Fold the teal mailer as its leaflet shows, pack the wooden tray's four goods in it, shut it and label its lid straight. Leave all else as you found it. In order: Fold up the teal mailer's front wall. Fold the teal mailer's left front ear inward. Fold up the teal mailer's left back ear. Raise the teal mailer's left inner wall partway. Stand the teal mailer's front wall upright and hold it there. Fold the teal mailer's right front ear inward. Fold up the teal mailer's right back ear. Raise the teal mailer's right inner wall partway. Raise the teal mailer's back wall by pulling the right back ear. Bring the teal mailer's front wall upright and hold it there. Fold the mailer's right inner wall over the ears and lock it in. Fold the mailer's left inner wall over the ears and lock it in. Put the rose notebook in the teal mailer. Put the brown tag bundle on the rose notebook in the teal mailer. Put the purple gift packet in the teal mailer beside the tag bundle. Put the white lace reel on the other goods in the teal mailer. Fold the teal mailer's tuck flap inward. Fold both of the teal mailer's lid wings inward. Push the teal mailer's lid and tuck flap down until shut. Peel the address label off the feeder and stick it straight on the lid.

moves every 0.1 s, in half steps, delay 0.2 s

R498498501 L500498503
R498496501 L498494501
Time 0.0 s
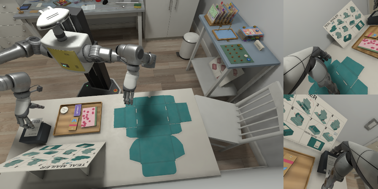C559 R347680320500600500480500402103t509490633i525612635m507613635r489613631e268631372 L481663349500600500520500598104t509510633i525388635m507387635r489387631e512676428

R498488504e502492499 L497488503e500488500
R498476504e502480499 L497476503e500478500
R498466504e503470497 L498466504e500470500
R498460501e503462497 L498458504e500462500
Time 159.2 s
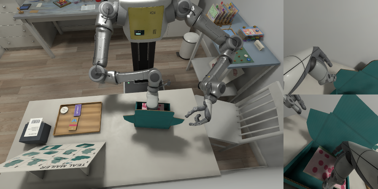C559 R517692334500600498487498401065t510495633i516605635m507548568r489547560e434657380 L564673312413543475472499596016t515472635i517426636m507453580r489456571e642644428

R498584501t500527501e500530518
R500566503t500527501
R498540504t500527501
R497516503t500527501
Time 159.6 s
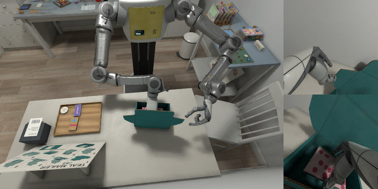C559 R517707334500600498486498401065t510495633i516605635m507548568r489547560e434663384 L564673312413544475472499596016t515472635i517426636m507453580r489456571e642644428

R497506503t500527501
R498502501t500513502i501487502
R498498501t500501500i500499500
Rt500499500i500501500
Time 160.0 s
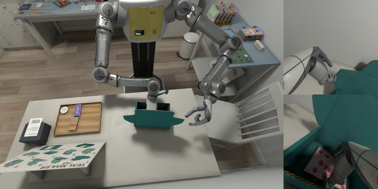C559 R517713334500600498486498401065t510495633i516605635m507548568r489547560e434666385 L564673312413543475472499596016t515472635i517426636m507453580r489456571e642644428

hold
Rt500500501i500500501
Rt500499500i500501500
Rt500496499i500504499m500500501r500500501
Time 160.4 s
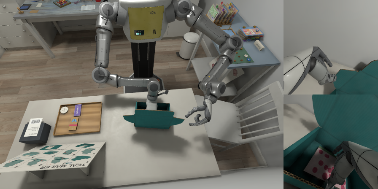C559 R517714334501600498486498401069t509493633i517608635m507548568r489547560e434666386 L564673312413543475472499596016t515472635i517426636m507453580r489456571e642644427

Rt500497499m500499506r500498505
Rt500498500r500497507
Rt500500501m500500507r500497507
Ri500502500m500500506r500499506
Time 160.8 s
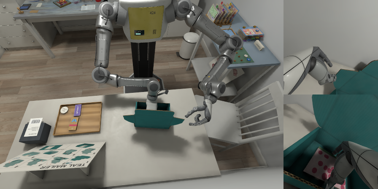C559 R517713334501600498486498401072t509490632i517609635m507548570r489546562e434666385 L564673312413543475472499596016t515472635i517426636m507453580r489456571e642644427

Rm500500505
Rm500500503
Rm500500502r500500501
Rr500500501
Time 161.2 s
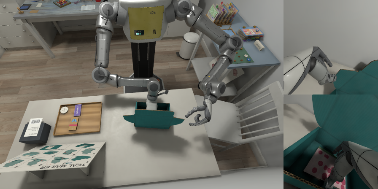C559 R517713334501600498486498401072t509490633i517611635m507547578r489543570e434666386 L564673312413543475472499596016t515472635i517426636m507453580r489456571e642644427

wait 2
R498482501
R498462501
R497430503
R491408505t500504500i499494501e495460475
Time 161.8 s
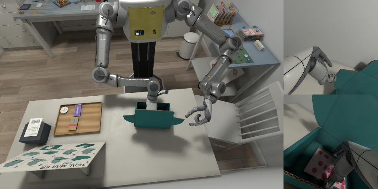C559 R517712334501600498486498401073t509490633i517612634m507547580r489543571e434665385 L564673312413543475472499596016t515472635i517426636m507453580r489456571e642644427

R467406507t501507500i499490501
R436424511t502509501i500488501
R411450514t501510500i500489500
R396472516501498502500t502510500i500490500e406484518
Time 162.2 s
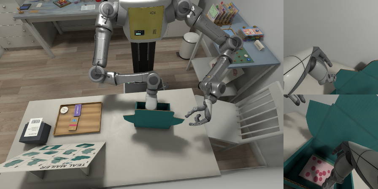C559 R514696334501600497486497401066t509494633i516606635m507547580r489543571e431659382 L565673312413543475472499596016t515472635i517426636m507453580r489456571e642644427

R399486516498488504500t502511500i500495500e397478526
R406492515497476505500t501505500i500495500
R413494514495470507500t501505500
R416496515495466507500t500505500i500493500m500500499r500500499
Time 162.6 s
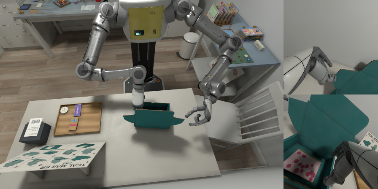C559 R495688337500600497490497401047t511507634i516593635m507547580r489543571e412655386 L564673312413543475472499596016t515472635i517426636m507453580r489456571e642644427

R418498513495464507500t500501500i500499500m500499500r501500500
R417498509495464507500t500501500m500500501r500500501e401452556
R417500506495464507500t500499500m500500501r500500501e408446558
R417502503494464505500e416448564
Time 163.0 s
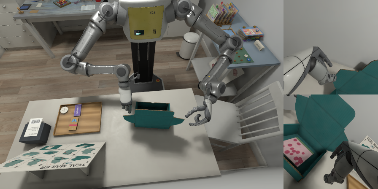C559 R477688340496600492515493401038t512512634i516587635m507547580r489543571e390649396 L564673312413543475472499596016t515472635i517426636m507453580r489456571e642643428

R419504499494464505500e426446564
R418506495494464505500
R420510491495464507500
R420510488495464507500
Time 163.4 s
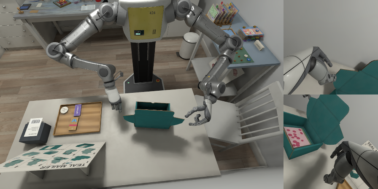C559 R459688340494599486541490410040t512512634i516589635m507547581r489543572e371637409 L564673312413544475472499596016t515472635i517426636m507453580r489456571e642643427

R420512485494464505500
R422512484494464505500
R424512483494464505500
R425512481495464507500
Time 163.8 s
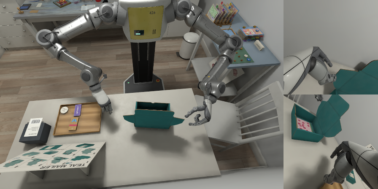C559 R442691337494598481565489425040t512512634i516589635m507547581r489543572e361625421 L564673312413544475472499596016t515472635i517426636m507453580r489456571e642644427

R430510485495466507500
R436508485494468505500
R439508486497472505500
R443508487497476505500
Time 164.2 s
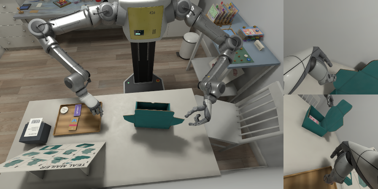C559 R426694333495597475583490445040t512512634i516589635m507547581r489543572e359611423 L564673312413544475472499596016t515472635i517426636m507453580r489456571e642644427

R451506491497478505500
R451508491497476505500
R439510488498468507500
R429512486495464507500
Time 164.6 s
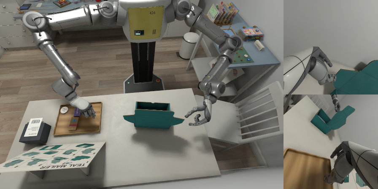C559 R413696330497596471592491462040t512512634i516589635m507547581r489543572e361603421 L564673312413544475472499596016t515472635i517426636m507453580r489456571e642644427

R426514483495462507500
R421514482495466507500
R415514482497476505500e517542470
R425512484497486503500e519532466
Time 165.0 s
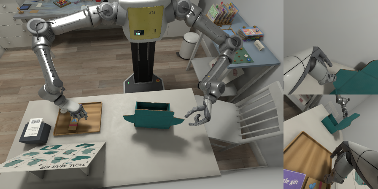C559 R398698326501594467599494486040t512512634i516589635m507547581r489543572e360612420 L564673312413544475472499596016t515472635i517426636m507453580r489456571e642644427

R458506490
hold
hold
R503496503501500502500
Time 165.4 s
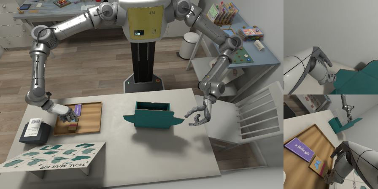C559 R384701323504594465600495498040t512511634i516589635m507547581r489543572e363618416 L564673312414544475472499596016t515472635i517426636m507453580r489456571e642644427

hold
hold
hold
hold
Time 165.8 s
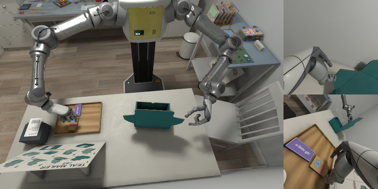C559 R384701323503594466600496498040t512511634i516589635m507547581r489543572e363618416 L564673312413544475472499596016t515472635i517426636m507453580r489456571e642644427

R504496502
hold
hold
hold
R501524502500502500500
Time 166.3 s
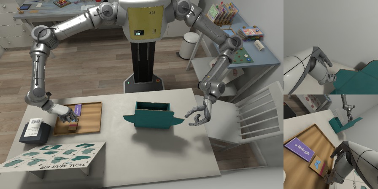C559 R384701323503594466600496498040t512511634i516589635m507547581r489543572e363618416 L564673312413544475472499596016t515472635i517426636m507453580r489456571e642644427

R501550502
R501552502498502501500
R501538502
R501524502
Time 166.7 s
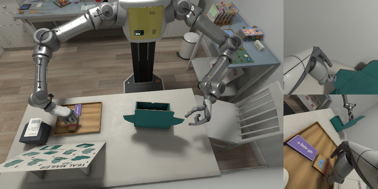C559 R384708322503594466600496497040t512511634i516589635m507547581r489543572e364622415 L564673312413544475472499596016t515472635i517426636m507453580r489456571e642644427

R501518504500500500500
R500510503
hold
Rt500503500i500496500
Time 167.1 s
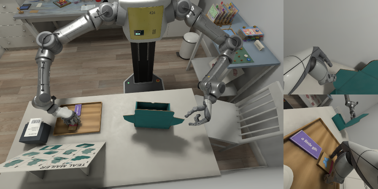C559 R384713322502594465600496497040t512512634i516589635m507547581r489543572e365626414 L564673313413544475472499596016t515472635i517426636m507453580r489456571e642644427

Rt501506500i500493500
Rt501509500i500490500
Rt502510501i500489500
Ri500488500
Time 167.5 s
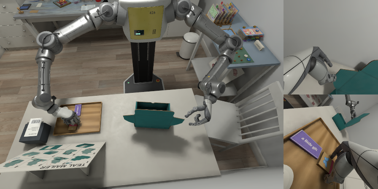C559 R384713322501594465600497497037t512513634i516585635m507547581r489543572e365626414 L564673313413544475472499596016t515472635i517426636m507453580r489456571e642644427

Ri500495500
Rt500500499
Rt500506499i501493498m500500498r500500498
Rt501512498i502488497m500500496r500500497
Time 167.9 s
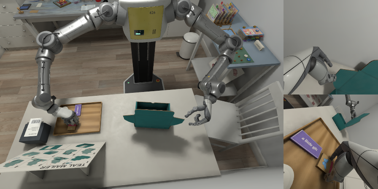C559 R384713322501594465600497497032t512514635i516577636m507547581r489543572e365626414 L564673313413544475472499596016t515472635i517426636m507453580r489456571e642644427

Rt501516498i502487497r500500497
Rt501517498i501487497m500500497r500500497
Rt501516499m500500497r500500497
Rt501516499m500500497r500500497
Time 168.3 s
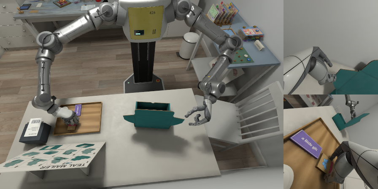C559 R384713322502594465600497497031t513513634i517575635m507547577r489543569e365626414 L564673313413544475472499596016t515472635i517426636m507453580r489456571e642644427

Rt501516499m500500497r500500497
Rt501516498m500500497r500501497
R503500503t501516498m500500497r500501497
R503488503t501516498m500500497r500501497
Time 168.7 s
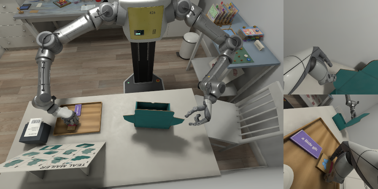C559 R384713322501594465600497497031t512513634i516574635m507547573r489544565e365626414 L564673313413544475472499596016t515472635i517426636m507453580r489456571e642644427

R507458505t501516498m500500497
R511418507t501517498m500501498r500501498e486448514
R536406515t501517498m500501498e484436516
R569426526t501517498i502486497m500501499r500502499
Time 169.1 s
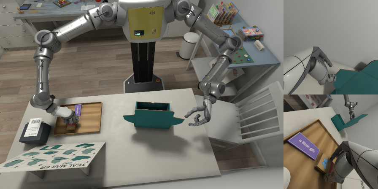C559 R385708322502594465600497497031t513514634i516575635m507547569r489545561e364624415 L564673312413544475472499596016t515472635i517426636m507453580r489456571e642644427

R595454533t501516498
R605470536500502500500t501516498
R607478539t501516498e498470507
R607482539500502497500t501516498e503474495
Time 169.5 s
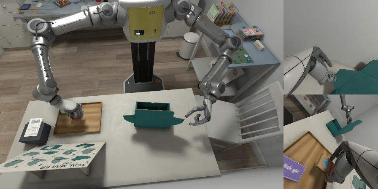C559 R400694327502594465600497496031t513514634i516575635m507548568r489547560e361611420 L564673313413544475472499596016t515472635i517426636m507453580r489456571e642644427

R607482539t501516498
R609484537500502500500t500516498
R609484537t500516498
R607484536t500516498
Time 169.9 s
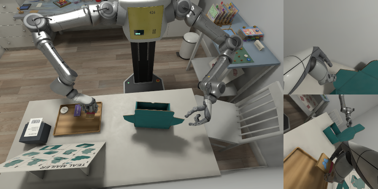C559 R423691335501594466600497495031t513514634i516575635m507548568r489547560e360605421 L564673312413544475472499596016t515472635i517426636m507453580r489456571e642643427

R609486532499502498500t500516498
R611488528t500516498
R612490519500502497500t500516498
R611494509t500516498
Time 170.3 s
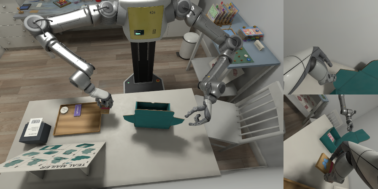C559 R446688342500594466600497493031t513514634i516575635m507548568r489547560e363604416 L564673312413544475472499596016t515472635i517426636m507453580r489456571e642643427

R612498501499502498500t500516498e547560438
R613498492t500516498e559556430
R612500488499502498500t500516498e569556430
R612502488499502498500t500516498e576554432
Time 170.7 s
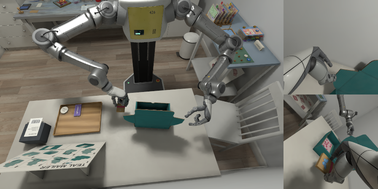C559 R470687343500594466600497492031t513514634i516575635m507548568r489547560e370615405 L564673312413544475472499596016t515472635i517426636m507453580r489456571e642643427

R611500486t500516498
R611502486499502498500t500516498
R611502486t500516498
R609502485t500516498
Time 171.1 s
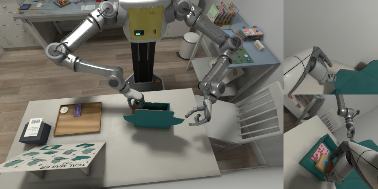C559 R495688339500594466600497491031t513514634i516575635m507548568r489547560e386626390 L564673312413544475472499596016t515472635i517426636m507453580r489456571e642644427

R607506485t500516498
R602516486t500516498
R576518492t500516498
R534508498t500516498
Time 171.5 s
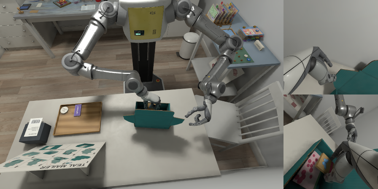C559 R519689335500594466599496490031t513514634i516575635m507548568r489547560e407634379 L564673312413544475472499596016t515472635i517426636m507453580r489456571e642644427

Rt500516498
Rt500516498
Rt499516498
Rt499516498
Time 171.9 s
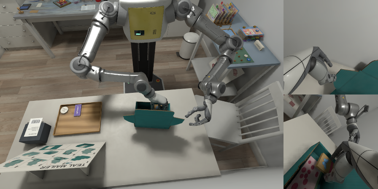C559 R526691334500594465599496490031t513514634i516575635m507548568r489547560e416637376 L564673312413544475472499596016t515472635i517426636m507453580r489456571e642644427

Rt499516498
R496500501t499516498
R493500501t499516498
Rt499516498
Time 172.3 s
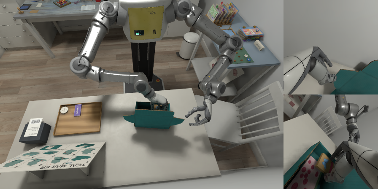C559 R526691334500594465599496490031t513514634i516575635m507548568r489547560e416638376 L564673312413543475472499596016t515472635i517426636m507453580r489456571e642644428

Rt499516498
Rt499516498
R500500503t499516498
R498506501t499516498
R497516500t499516498
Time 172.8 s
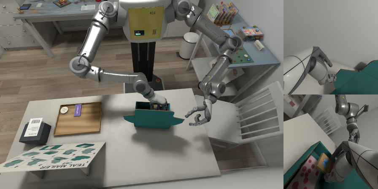C559 R525691334500594465599496490031t513514634i516575635m507548568r489547560e416638376 L564673312413543475472499596016t515472635i517426636m507453580r489456571e642644428

R499536498499502498500t499516498
R497556500t499516498
R498566501t499516498
R498564501t499516498i503485497
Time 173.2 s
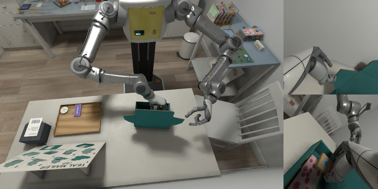C559 R525696334500594465599496490031t513514634i516575635m507548568r489547560e416641377 L564673312413544475472499596016t515472635i517426636m507453580r489456571e642644428

R497544503t499516498
R498522504t498516498
R498510501t499516498
R498504501t499512499i501489498
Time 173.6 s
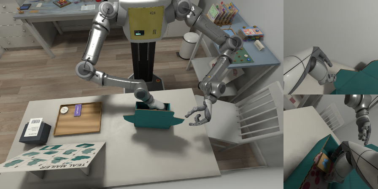C559 R525709334501594465599496489031t513514634i517575635m507548568r489547560e418649380 L564673312413544475472499596016t515472635i517426636m507453580r489456571e642644427

Rt499504500i500496500
Rt500499500i500501500
hold
Rt500499500
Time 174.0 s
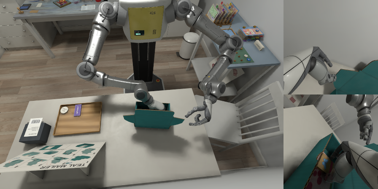C559 R526710334501594465599495489032t513514634i517576636m507548568r489547560e418651381 L564673312413544475472499596016t515472635i517426636m507453580r489456571e642644428

Rt500499500i500501500
Rt499497500i500503500
Rt499496500i500507500m500499504r500499503
Rt500498500i500509500m500498507r500497506
